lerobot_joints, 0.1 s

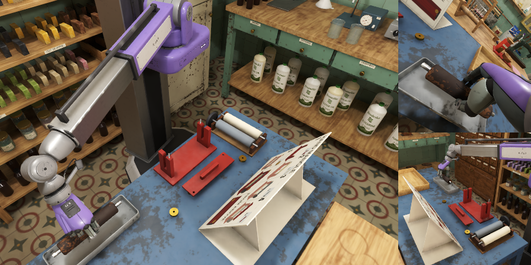R joints 80 81 278 33 -71 -77, 283 -741 86, -6 2 -100, 98 -18 -7, 34, tips 14 22 122, 24 70 123, 6 71 123, -8 29 64, -17 31 56. Torso joints 693. Base. Camera 729 -875 852, -36 60 -72, 85 53 2
{"j1.pos": 79.7, "j2.pos": 81.0, "j3.pos": 278.3, "j4.pos": 32.8, "j5.pos": -71.2, "j6.pos": -77.1, "grip.pos": 36, "thumb_x.pos": 14.4, "thumb_y.pos": 22.1, "thumb_z.pos": 121.7, "index_x.pos": 23.5, "index_y.pos": 70.4, "index_z.pos": 123.1, "middle_x.pos": 5.9, "middle_y.pos": 70.8, "middle_z.pos": 122.8, "ring_x.pos": -7.8, "ring_y.pos": 28.9, "ring_z.pos": 64.1, "little_x.pos": -16.7, "little_y.pos": 30.7, "little_z.pos": 56.2, "t1.pos": 693.4, "forward.pos": 0.0, "left.pos": 0.0, "turn_left.pos": 0.0}

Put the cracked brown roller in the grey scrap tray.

{"j1.pos": 79.6, "j2.pos": 80.0, "j3.pos": 281.2, "j4.pos": 33.0, "j5.pos": -70.8, "j6.pos": -77.3, "grip.pos": 20, "thumb_x.pos": 17.9, "thumb_y.pos": 54.1, "thumb_z.pos": 109.3, "index_x.pos": 21.5, "index_y.pos": 51.9, "index_z.pos": 118.5, "middle_x.pos": 5.4, "middle_y.pos": 55.3, "middle_z.pos": 117.5, "ring_x.pos": -8.1, "ring_y.pos": 28.8, "ring_z.pos": 63.2, "little_x.pos": -16.6, "little_y.pos": 30.8, "little_z.pos": 57.8, "t1.pos": 693.5, "forward.pos": 0.0, "left.pos": -0.2, "turn_left.pos": 0.0}
